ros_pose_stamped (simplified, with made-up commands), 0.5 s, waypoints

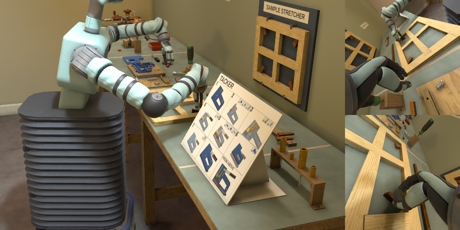R 536 -49 31, 0 0 -100, 23 97 0, 30, tips 13 19 104, 18 60 105, 4 61 105. L 408 339 124, 0 0 -100, -50 87 -1, 13, tips 13 -26 105, 18 -52 105, 4 -52 105. Base. Camera 374 -1782 693, 3 93 -37, 100 -3 0
right_pose: {position: {x: 0.5355, y: -0.0492, z: 0.0308}, orientation: {x: -0.117, y: -0.993, z: 0.002, w: 0.000}}
right_gripper: {position: 0.0295}
right_thumb: {thumb_x: 0.0128, thumb_y: 0.0186, thumb_z: 0.1043}
right_index: {index_x: 0.0176, index_y: 0.0603, index_z: 0.1054}
right_middle: {middle_x: 0.0037, middle_y: 0.0611, middle_z: 0.1050}
left_pose: {position: {x: 0.4084, y: 0.3386, z: 0.1237}, orientation: {x: -0.259, y: 0.966, z: -0.002, w: 0.002}}
left_gripper: {position: 0.0129}
left_thumb: {thumb_x: 0.0127, thumb_y: -0.0264, thumb_z: 0.1046}
left_index: {index_x: 0.0176, index_y: -0.0517, index_z: 0.1050}
left_middle: {middle_x: 0.0037, middle_y: -0.0521, middle_z: 0.1052}
base: {forward: 0.0000, left: 0.0000, turn_left: 0.000}

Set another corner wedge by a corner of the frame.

right_pose: {position: {x: 0.5358, y: -0.0498, z: 0.0533}, orientation: {x: -0.119, y: -0.993, z: 0.002, w: 0.001}}
right_gripper: {position: 0.0321}
right_thumb: {thumb_x: 0.0127, thumb_y: 0.0173, thumb_z: 0.1044}
right_index: {index_x: 0.0176, index_y: 0.0613, index_z: 0.1054}
right_middle: {middle_x: 0.0036, middle_y: 0.0615, middle_z: 0.1050}
left_pose: {position: {x: 0.4085, y: 0.3386, z: 0.1232}, orientation: {x: -0.259, y: 0.966, z: -0.002, w: 0.002}}
left_gripper: {position: 0.0128}
left_thumb: {thumb_x: 0.0122, thumb_y: -0.0265, thumb_z: 0.1045}
left_index: {index_x: 0.0177, index_y: -0.0520, index_z: 0.1049}
left_middle: {middle_x: 0.0037, middle_y: -0.0520, middle_z: 0.1054}
base: {forward: 0.0000, left: 0.0001, turn_left: 0.000}
